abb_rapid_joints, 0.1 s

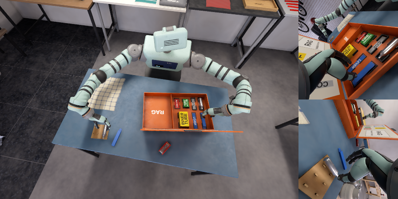R joints 90 60 -27 56 134 -109 -52, 714 -300 74, 40 4 -91, -9 100 1, 46, tips 13 11 105, 18 69 105, 4 69 105. L joints 73 85 -24 93 158 -110 -14, 539 308 89, -1 0 -100, -11 99 0, 29, tips 12 -19 105, 18 -60 105, 3 -60 105. Torso joints 72. Base. Camera 929 -3 879, -49 -7 -87, -16 99 2
T_ROB_R: MoveAbsJ [90.0,59.8,-26.8,56.1,134.5,-108.7,-52.3], vmax, fine, tool0;
T_ROB_R: g_MoveTo 45.8;
T_ROB_R: Set_thumb [12.8,10.6,104.7];
T_ROB_R: Set_index [17.7,68.6,105.3];
T_ROB_R: Set_middle [3.5,69.4,105.4];
T_ROB_L: MoveAbsJ [73.3,84.7,-24.3,93.1,158.2,-110.4,-14.1], vmax, fine, tool0;
T_ROB_L: g_MoveTo 28.8;
T_ROB_L: Set_thumb [12.3,-18.7,104.8];
T_ROB_L: Set_index [17.8,-60.0,105.2];
T_ROB_L: Set_middle [3.4,-60.3,105.2];
Set_torso [72.5];
Set_base [0.0,0.0,0.0];

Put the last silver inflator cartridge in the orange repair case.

T_ROB_R: MoveAbsJ [87.4,59.6,-26.1,57.3,133.2,-106.8,-53.9], vmax, fine, tool0;
T_ROB_R: g_MoveTo 46.2;
T_ROB_R: Set_thumb [12.9,10.0,104.7];
T_ROB_R: Set_index [17.6,68.8,105.4];
T_ROB_R: Set_middle [3.5,68.8,105.4];
T_ROB_L: g_MoveTo 28.6;
T_ROB_L: Set_thumb [12.2,-19.0,104.8];
T_ROB_L: Set_middle [3.4,-60.4,105.2];
Set_base [0.1,0.2,0.0];
